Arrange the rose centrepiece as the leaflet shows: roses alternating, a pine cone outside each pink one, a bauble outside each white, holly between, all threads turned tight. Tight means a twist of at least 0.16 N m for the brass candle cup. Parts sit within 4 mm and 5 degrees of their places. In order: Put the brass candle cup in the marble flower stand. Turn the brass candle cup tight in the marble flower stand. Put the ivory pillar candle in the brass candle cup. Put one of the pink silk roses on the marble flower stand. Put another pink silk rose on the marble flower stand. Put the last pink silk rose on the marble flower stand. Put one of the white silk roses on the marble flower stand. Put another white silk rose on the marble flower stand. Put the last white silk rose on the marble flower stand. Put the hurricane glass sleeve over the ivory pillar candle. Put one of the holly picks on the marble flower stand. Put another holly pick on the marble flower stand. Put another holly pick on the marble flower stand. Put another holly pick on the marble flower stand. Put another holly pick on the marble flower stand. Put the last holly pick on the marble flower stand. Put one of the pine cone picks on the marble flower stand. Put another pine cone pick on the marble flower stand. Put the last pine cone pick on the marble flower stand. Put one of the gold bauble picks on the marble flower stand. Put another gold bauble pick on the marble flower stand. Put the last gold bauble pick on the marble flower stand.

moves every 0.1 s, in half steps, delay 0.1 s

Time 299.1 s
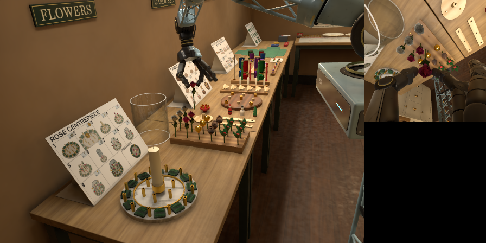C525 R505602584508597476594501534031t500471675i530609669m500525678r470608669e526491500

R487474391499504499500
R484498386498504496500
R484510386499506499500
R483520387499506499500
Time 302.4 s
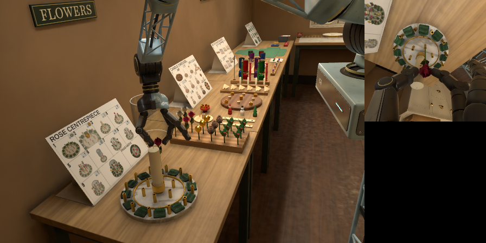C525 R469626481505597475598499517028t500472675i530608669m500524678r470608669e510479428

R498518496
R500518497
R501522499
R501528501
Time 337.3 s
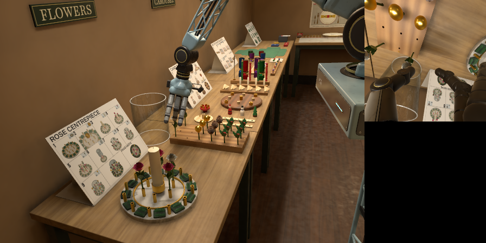C525 R483631560476597502488499401049t500463676i530625657m500535678r470625657e564472524

R485536560
R492542529
R497536506
R499524501
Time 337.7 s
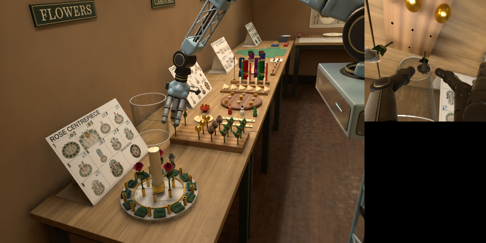C525 R481638571475597503486499401049t500463676i530625657m500535678r470625657e564483531

R500514497
R500508497
hold
hold
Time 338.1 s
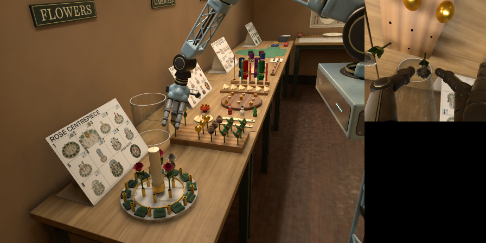C525 R481641570475597503486500401049t500463676i530625657m500535678r470625657e563486531

R501500501
hold
R500500500
Rt500503500m500497500
R500498500t500505500m500495500
R501496501
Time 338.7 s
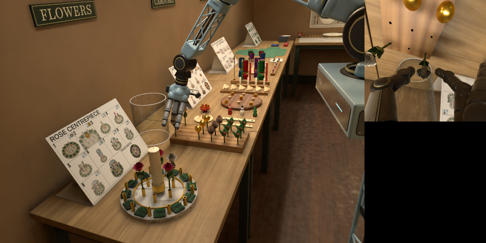C525 R481641571475597503486500401048t500463676i530625657m500535678r470625657e563486531

Rt500505500m500495500
Rt500505500m500495500
Rt500505500m500495500
Rt500505500m500495500
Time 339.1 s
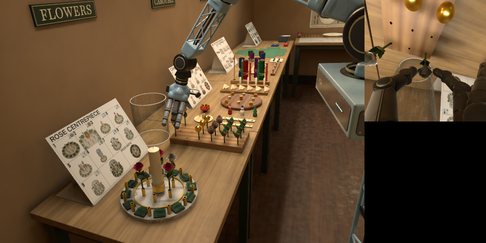C525 R481641571475597503486500401037t500469676i530625657m500529678r470625657e563485531

Rt500501499i500499501m500498499
Rt500502499i500496504m500495498r500497503
Ri500494505r500494505
R500490500t500504500i500493506m500494499r500493506
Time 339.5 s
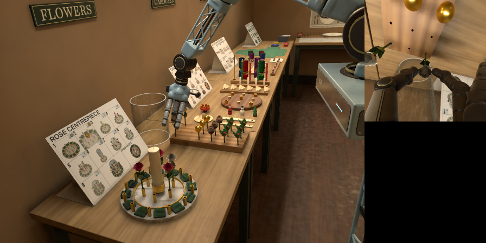C525 R481641571475597503486500401033t500470675i530623658m500527678r470623658e563485531

R500474500i500495504r500494505
R500454500t500504499r500494505
R499438499
R490432482500502500500t500503499i500501499r500498502
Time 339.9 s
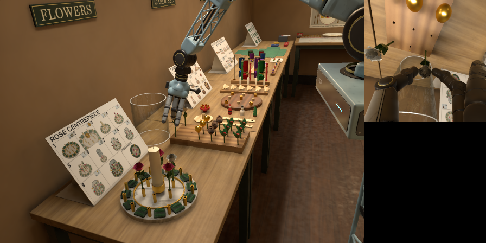C525 R481635571475597503486500401031t500471676i530614666m500526678r470616664e565482530

R475440454499506499500
R460452426500512497500
R449458411500518494500
R446460405500526494500
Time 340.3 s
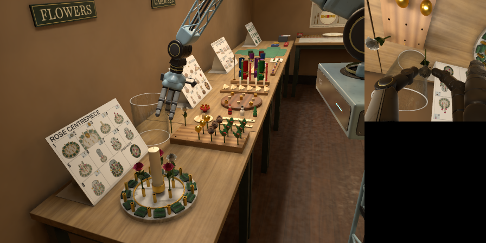C525 R474622559476597505478500402030t500472676i530611668m500525678r470613667e559469518

R445462401498534496500e440456415
R446464400498540496500e451464424
R448468401497542494500e455472428
R450468401497544494500e448474415
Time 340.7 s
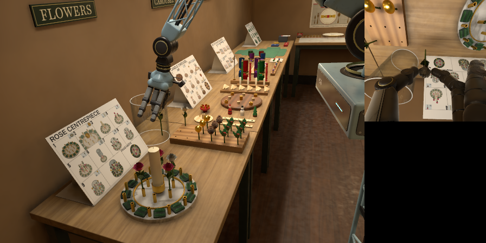C525 R464615539481598510454500411030t500472675i530611668m500525678r470613667e548461502

R453468398497544494500e445472401
R459470392497546494500e446472394
R464470389496546496500
R471470388496544496500
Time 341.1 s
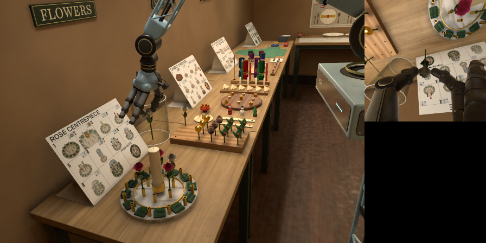C525 R455609518487598512428499430030t500472675i530611668m500525678r470613667e538456482

R478470389496544496500
R484468389497544497500
R491470387496544496500
R498470388496544496500
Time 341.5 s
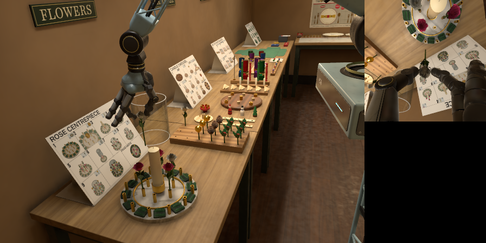C525 R452603495493599513410499456029t500472675i530611668m500524678r470613667e534451463

R507472388494544497500
R518474388494544497500
R529478390496544499500
R537494397499542499500
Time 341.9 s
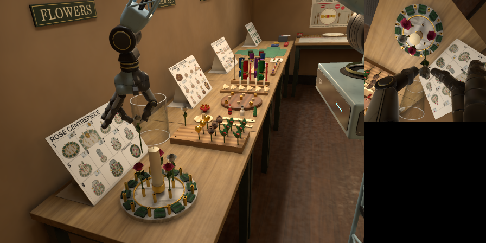C525 R455598473498599511401499486029t500472675i530611668m500524678r470613667e535445447

R537522408504542498500t500503499m500496499r500502498
R535554423513536498500e476520412
R525584438520530497500e458544419
R518592451520520497500e450556431
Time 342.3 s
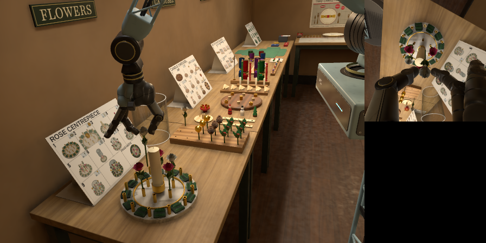C525 R462604458501599516400500509028t500472675i530611668m500524678r470610669e533445434

R512578461516512498500e457552440
R508554471510504498500t500503500e472536454
R507532484
R501518496501500501500
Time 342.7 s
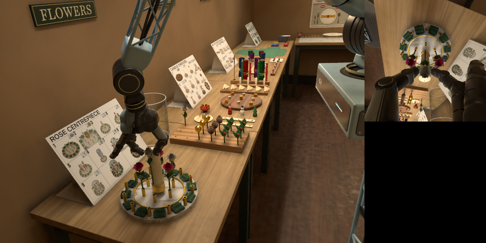C525 R464619451505597525402500517028t500473675i530611668m500524678r470609669e525455422

R500512500
hold
hold
hold
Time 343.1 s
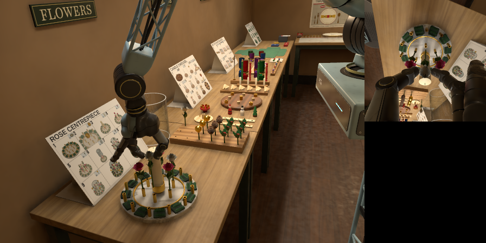C525 R464621451504597525402500517028t500473676i530611668m500524678r470609669e524457421

hold
R500516500
R499532499499500499500
R499536499
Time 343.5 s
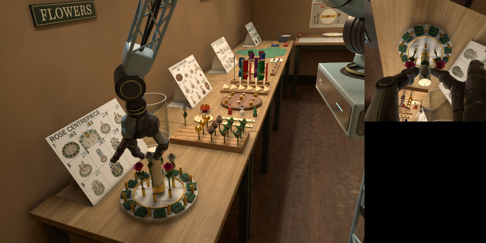C525 R464624451505597525402500517027t500473676i530611668m500524678r470609669e522459421

R497526500497500500500
R501518501t500503499m500495499
R502516504
R500520503
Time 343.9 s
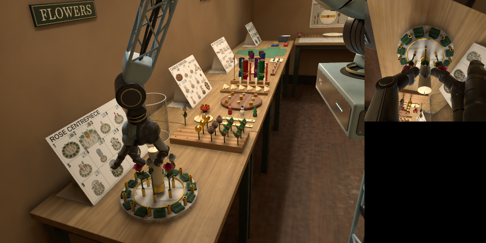C525 R464628451505597524402500517027t500473676i530611668m500524678r470609669e520462422

R500526500
R500530500
R500532500
R500526500
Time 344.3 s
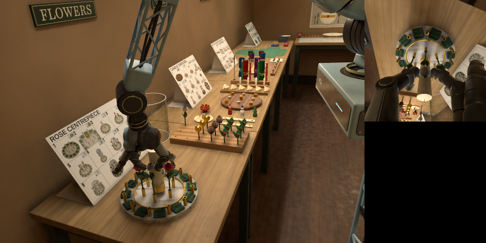C525 R464634451505597524402500517027t500474675i530611668m500523678r470609669e517466421

R500520500
hold
hold
hold
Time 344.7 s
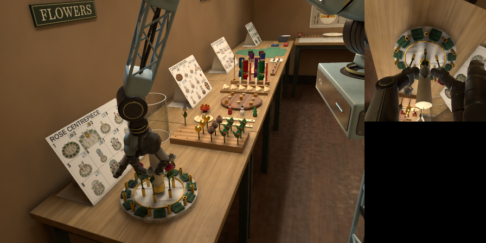C525 R464637451505597524402500517026t500474675i530611668m500523678r470609669e516468421

hold
Rt500501500i500502499m500498500r500503498
Rt500499500i500501500m500500501r500501500
Rm500501500
Rt500499500
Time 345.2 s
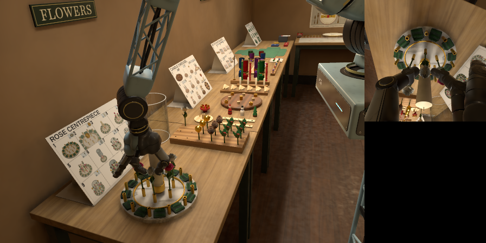C525 R464636451505597524402500517028t500473675i530612668m500524679r470610669e516468421

Rt500499500m500501499r500499501
Rt500498500m500502500r500500501
Rt500495500m500506500r500501500
R500496500t500491500i500507494m500509500r500507494
R501482501503500500500i500507495m500509500r500507495
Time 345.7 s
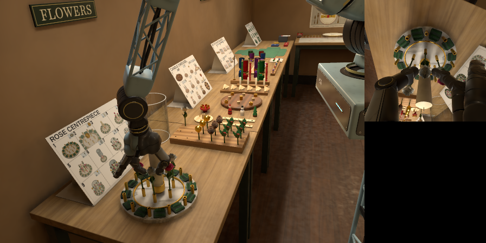C525 R464637451505597524402500517035t500470676i530611668m500528678r470609670e516468421

R503462503i500505496r500510492
R505436513503502500500i500512490r500510492
R507418531500506500500i500510492
R509416561500512500500r500505496
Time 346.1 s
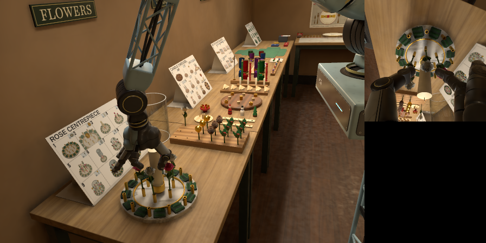C525 R464627452504597526402500518048t500463676i530617664m500535678r470619662e521460422

R517428584500518500500r500504496
R519446603501524499500i500503497
R520460610499530499500
R520474615499536499500
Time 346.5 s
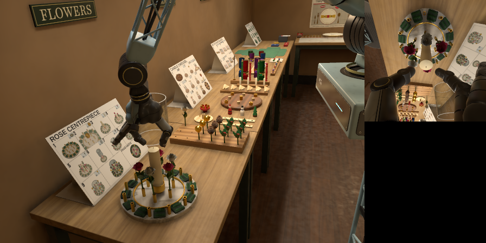C525 R468614469508597525405499531049t500463676i530624658m500535678r470624658e526453433

R520482618500538500500
R522488617501538499500
R522492617501538499500
R522498617500540500500
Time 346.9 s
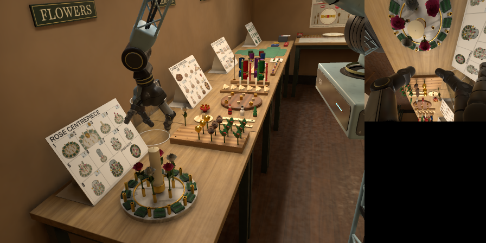C525 R472610493514597522416500555049t500463676i530625657m500535678r470625657e526454445

R522502620500540500500
R522504620500538500500
R522506617500538500500
R523506618501538501500
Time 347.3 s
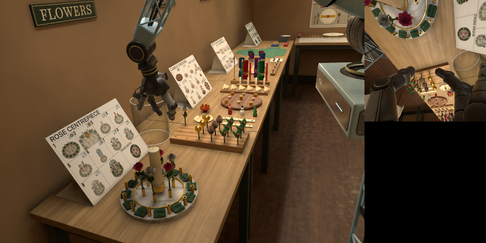C525 R476611513519597517432500573049t500463676i530625657m500535678r470625657e525458456

R523508618501538501500
R523510618500538500500
R522512617500538500500
R522514620501538501500
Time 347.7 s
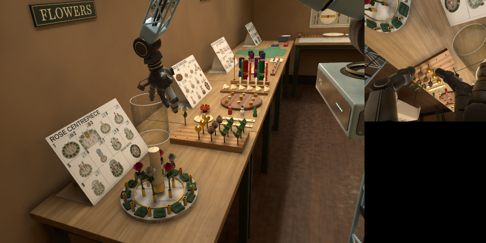C525 R480612537523597511454500589049t500463676i530625657m500535678r470625657e524466470

R522516617501538501500
R523518618501538501500
R522522617500538500500
R523526615501538501500
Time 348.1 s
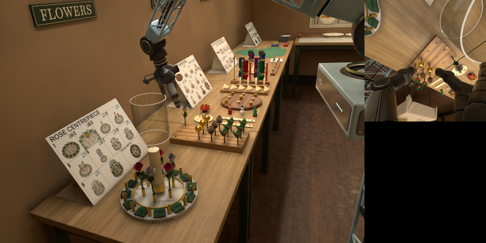C525 R485616564526597504483500599049t500463676i530625657m500535678r470625657e524481490

R522530614501536501500
R523536613501530501500
R522544608500526500500
R520560596501518501500
